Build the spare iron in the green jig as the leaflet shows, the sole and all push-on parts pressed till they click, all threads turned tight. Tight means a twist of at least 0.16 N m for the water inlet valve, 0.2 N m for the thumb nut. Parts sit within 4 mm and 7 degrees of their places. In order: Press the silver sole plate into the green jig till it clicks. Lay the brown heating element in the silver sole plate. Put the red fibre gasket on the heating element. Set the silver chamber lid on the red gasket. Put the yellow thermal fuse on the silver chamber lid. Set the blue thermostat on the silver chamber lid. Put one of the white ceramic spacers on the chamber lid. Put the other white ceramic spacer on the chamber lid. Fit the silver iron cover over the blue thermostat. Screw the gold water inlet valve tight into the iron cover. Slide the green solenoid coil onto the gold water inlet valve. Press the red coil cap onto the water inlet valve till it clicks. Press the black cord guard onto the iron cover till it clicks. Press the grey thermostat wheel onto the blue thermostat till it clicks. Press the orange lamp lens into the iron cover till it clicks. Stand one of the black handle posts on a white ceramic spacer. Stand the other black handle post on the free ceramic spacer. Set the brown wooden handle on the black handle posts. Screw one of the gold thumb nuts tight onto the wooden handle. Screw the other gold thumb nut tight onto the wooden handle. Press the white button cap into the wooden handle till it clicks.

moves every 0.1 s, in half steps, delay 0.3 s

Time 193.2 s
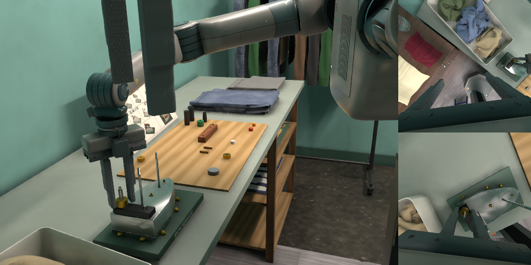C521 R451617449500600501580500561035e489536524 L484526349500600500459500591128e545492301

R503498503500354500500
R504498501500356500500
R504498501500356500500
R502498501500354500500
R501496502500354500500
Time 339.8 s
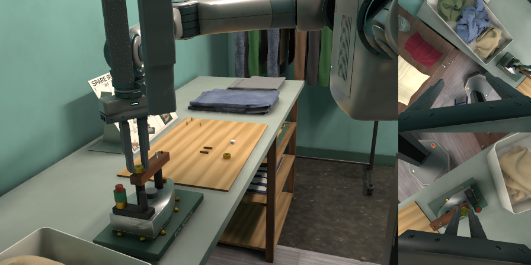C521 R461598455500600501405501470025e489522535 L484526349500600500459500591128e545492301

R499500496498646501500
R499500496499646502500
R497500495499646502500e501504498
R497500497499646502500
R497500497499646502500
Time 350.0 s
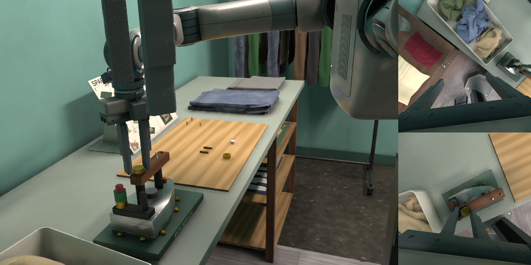C521 R461599455500600500570500571034e489526535 L484526349500600500459500591128e545492301

R503498503500356500500
R501498502500356500500
R502498501500354500500
R502498501498354499500
R502498501498354499500
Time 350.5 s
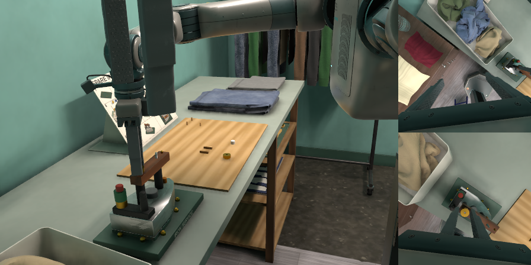C521 R461599455500600500474500597034e489524535 L484526349500600500459500591128e546492301

R501498502500354500500
R503498503499354502500
R503498503499354502500
R503498503500354500500
R502498501500354500500
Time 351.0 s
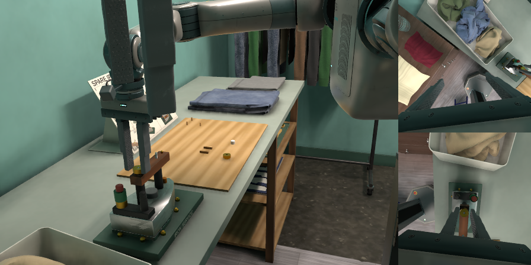C521 R461599455500600500403500526034e489523535 L484526349500600500459500591128e546492301

R502498501500354500500
R502498501500356500500
R503498503500356500500
R503496503500354500500
R503496503500354500500
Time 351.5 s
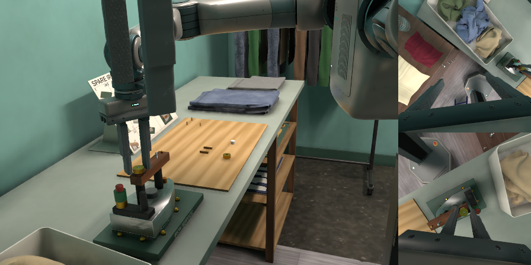C521 R461599454500600500429500429034e489522535 L484526349500600500459500591128e545492301

R501498502500354500500
R501498502500354500500
R502498501500354500500e498492491
R502498501499354502500
R502498501499362502487
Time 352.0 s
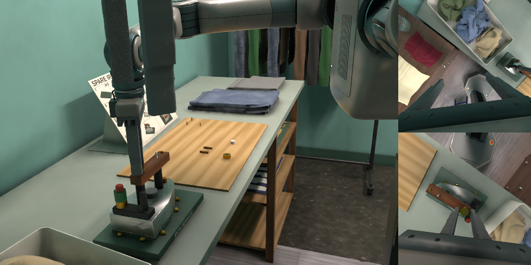C521 R461598455500600500526500403034e489521535 L484526349500600500459500591128e545492301

R504498501500400500500
R503498503500452500500
R501498502500526500493
R501498502500586500500
R501498502500624500500
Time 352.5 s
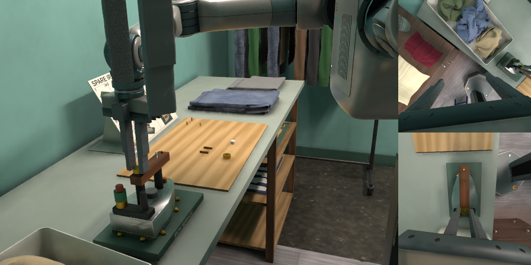C521 R461598454500600500589500454026e489520534 L484526349500600500459500591128e546492301

R503498503500640500504
R503498503500644500500
R504498501500646500500
R504498501500646500500
R504498499500646500500
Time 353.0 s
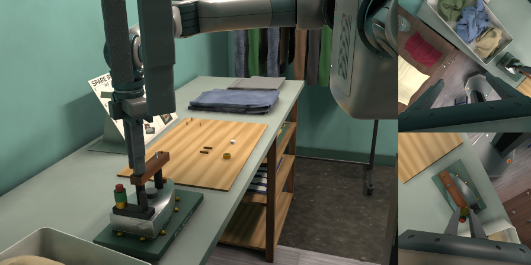C521 R461599455500600500530500405025e489521535 L484526349500600500459500591128e545492301

R504498499498644499500e499502496
R502498499498644499500
R502498499498646499500
R503498497498646501500
R501498496498646501500
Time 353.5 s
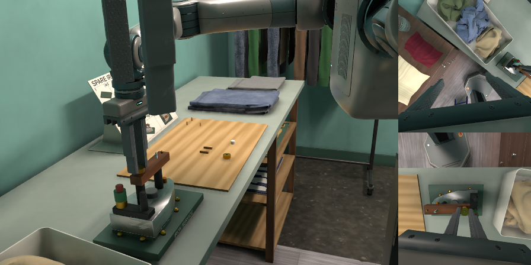C521 R461599455500600501433501426025e489521535 L484526349500600500459500591128e546492301

R501498496498646501500
R501498496498646501500
R499498496499646502500
R499498496499646502500
R499498496499646502500
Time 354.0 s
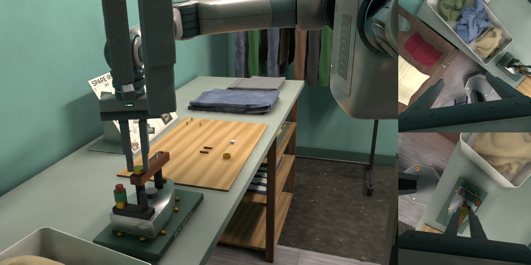C521 R461599455500600500402500521024e489522535 L484526349500600500459500591128e546492301

R499498498498646501500
R497498497499646502500
R497498497499646502500
R497498497499646502500
R496498499499646502500
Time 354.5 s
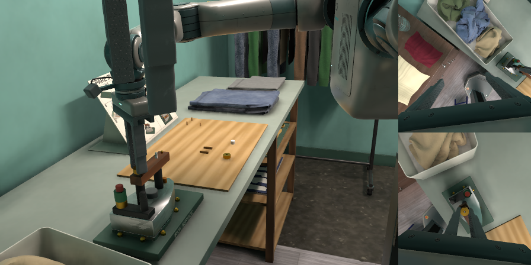C521 R462599455501600501459500591024e489524535 L484526349500600500459500591128e546492301

R496500499499646502500
R496500499499646502500
R498500499501646502500e501504498
R498500501501646502500
R498500501501638502500
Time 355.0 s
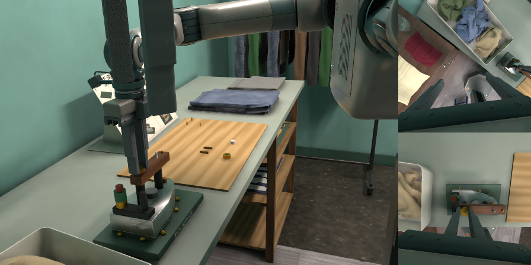C521 R462599455501600500567500575024e489527535 L484526349500600500459500591128e545492301

R498500501499600502500
hold
R499498502
hold
hold
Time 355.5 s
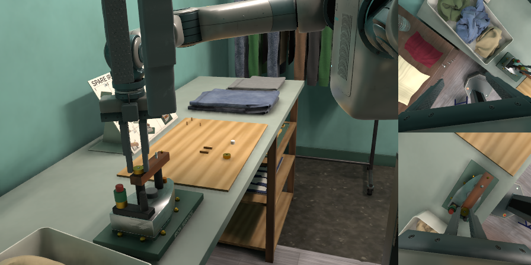C521 R461599455500600500600500501024e489528535 L484526349500600500459500591128e545492301

hold
R499498502500500500510
R499496502500494500500
R499496502499456502500
R501496502499410502500
R503498503499376502500
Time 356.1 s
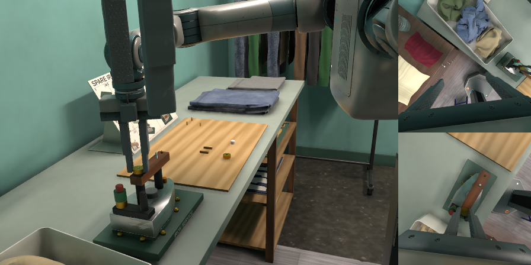C521 R461599455500600500600500498034e489528535 L484526349500600500459500591128e545492301

R504498501500360500500
R504498501500356500500
R502498501500356500500
R501498502500356500500
R501498502500356500500
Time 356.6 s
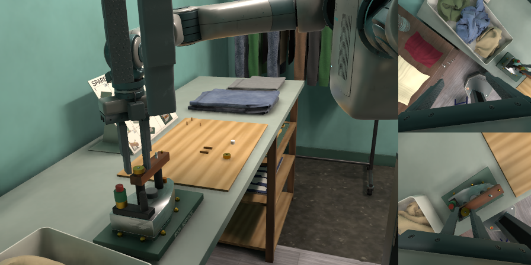C521 R461598455500600500578500563034e489526535 L484526349500600500459500591128e545492301

R501498502499356502500
R502498501498356501500
R504498501498356499500
R503498503500354500500
R501498502500354500500
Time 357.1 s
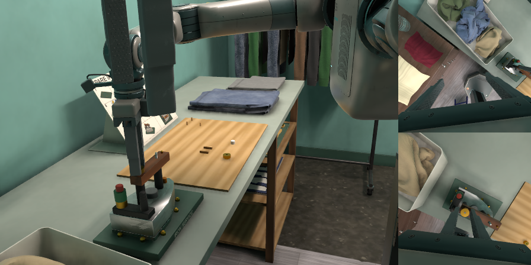C521 R461599455500600500485500599034e489524535 L484526349500600500459500591128e545492301

R501498502499354502500
R502498501500356500500
R504498501500356500500
R504498501500356500500
R504498501500356500500
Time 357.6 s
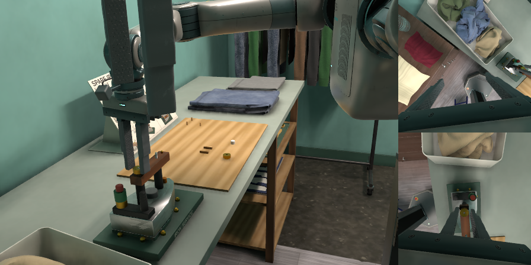C521 R461599455500600500407500537034e489523535 L484526349500600500459500591128e545492301

R503498503500356500500
R501498502500356500500
R501498502500354500500
R501498502500362500487
R502498501500400500500
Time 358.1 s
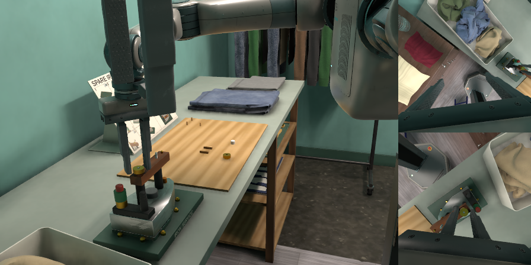C521 R461599455500600500420500439034e489522535 L484526349500600500459500591128e545492301

R502498501500452500500
R501498498499526502492e499494496
R501498498499586502500
R501498498499624502500
R501498498498640499500
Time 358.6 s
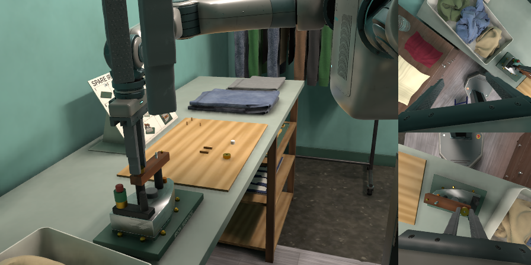C521 R461599455500600500480501402026e489521535 L484526349500600500459500591128e545492301

R501498498498646499500
R501498498498648501500
R501498498499650502500
R501498498499648502500
R501498498499648502500
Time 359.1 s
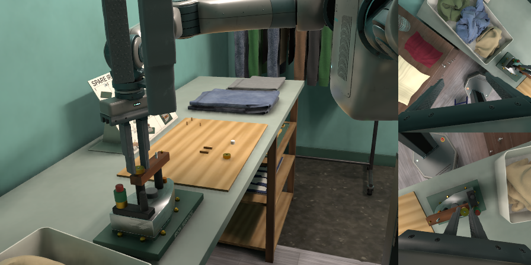C521 R461599455500600500413501452026e489522535 L484526349500600500459500591128e545493301

R501498498498648501500
R499498498498648501500
R499498498499648502500
R499498498499650502500
R499498498499650502500
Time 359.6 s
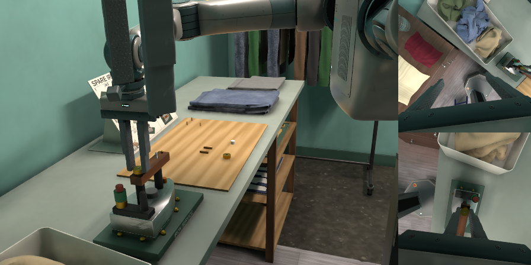C521 R461599455501600501414500551026e489523535 L484526349500600500459500591128e545493301

R499498498499650502500
R498498499499644502500
R498498499499626502500
R498498499499606502500
R498498499501592502500
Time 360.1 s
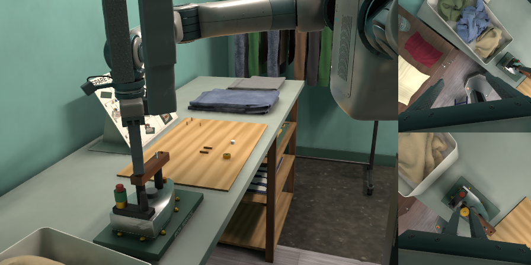C521 R462599455501600500502500600026e489525535 L484526349500600500459500591128e545493301

R498498499501580502500
R498498499499558502500
hold
hold
hold
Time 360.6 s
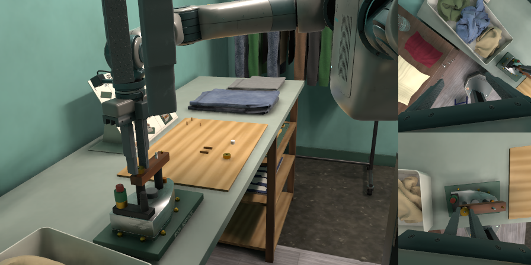C521 R461599455500600500566500575026e489526535 L484526349500600500459500591128e545493301

hold
R498498499500504500490
R498498499499508502500
R498498499499524502500
R498498499499544502500
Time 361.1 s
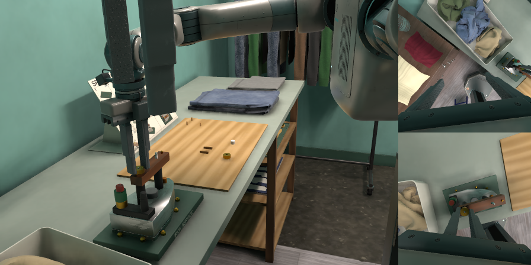C521 R461599455500600500572500569026e489527535 L484526349500600500459500591128e545492301

R498498499499560502500
R500498500499564502500
R500498500499548502500
hold
hold
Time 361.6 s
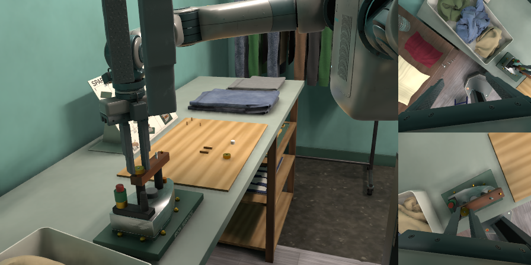C521 R461599455500600500588500547026e489527535 L484526349500600500459500591128e545492301

hold
hold
R500498500498508499500
R500498500498512499500
R500498500498516499500
R500498500499518502500
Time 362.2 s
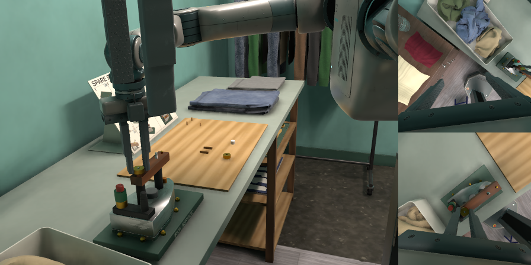C521 R461599455500600501593500538026e489527535 L484526349500600500459500591128e545493301

hold
hold
hold
hold
R500498500500508500500
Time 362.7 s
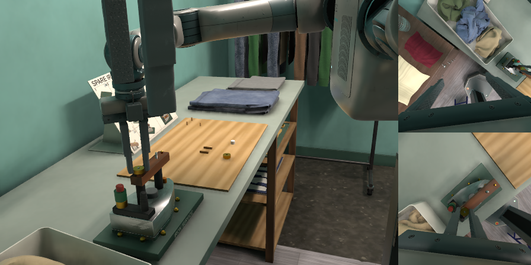C521 R461599455500600500595500530026e489528535 L484526349500600500459500591128e545493301

R500498500500512500500
R500498500498516501500
R500498500498516501500
hold
hold
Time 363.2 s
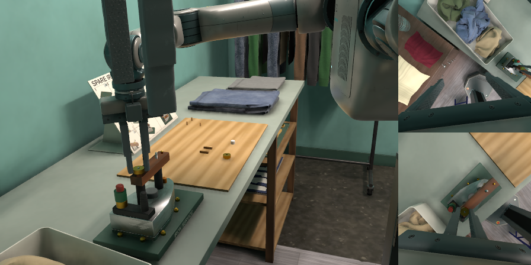C521 R461599455500600501596499527026e489528535 L484526349500600500459500591128e545493301

R499498502
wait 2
R499498502500510500500
R499498502500514500500
R499498502499518502500
R500498500499518502500
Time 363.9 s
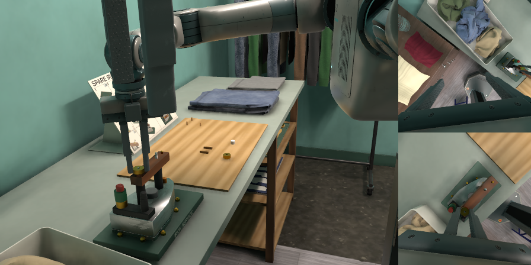C521 R461599455500600500598500522026e490528535 L484526349500600500459500591128e545492301

R500498500499516502500
hold
hold
hold
hold
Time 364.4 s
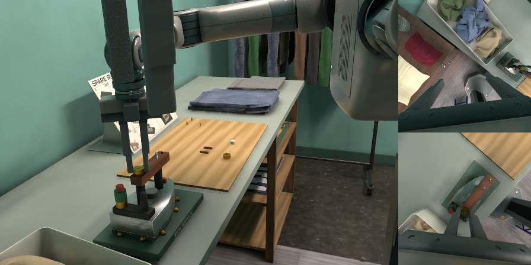C521 R461599455500600500599500512025e490528535 L484526349500600500459500591128e545492301

R499498502499502502510
R499496502499494502500
R499496502499454502500e499486498
R501496502500410500500
R503496503500376500500
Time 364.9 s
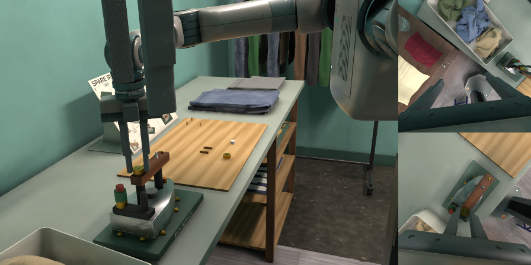C521 R461599455500600500599500511035e490528535 L484526349500600500459500591128e545492301

R504498501500360500500
R504498501500356500500
R502498501500354500500
R501498502500354500500
R501498502500354500500
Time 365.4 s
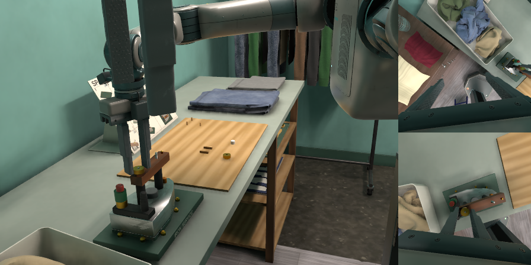C521 R461598455500600500569500573035e489526535 L484526349500600500459500591128e546492301

R501498502498354499500
R502498501498362499500
R502498501499402502500
R504498501499446502500
hold
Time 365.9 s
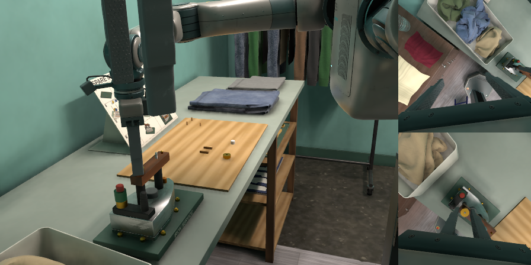C521 R461599455500600500462500593035e489524535 L484526349500600500459500591128e545492301

R503498503500494500479
hold
hold
hold
hold
